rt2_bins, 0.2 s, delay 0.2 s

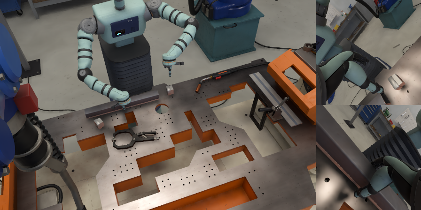R 435 -178 28, -8 6 -100, -100 5 8, 70, tips 12 -2 104, 18 81 105, 3 81 105. L 449 157 204, 0 0 -100, 98 -18 0, 75, tips 13 4 104, 18 -83 106, 3 -83 105. Base. Camera 1731 -369 1435, -63 21 -75, 39 92 -6

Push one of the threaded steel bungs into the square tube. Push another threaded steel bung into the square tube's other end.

0 128 127 151 123 123 125 34 128 128 128 128 128 128 128 128 128 128 128 128 128 128 128 20 128 128 128 128 128 128 128 128 128 128 128 128
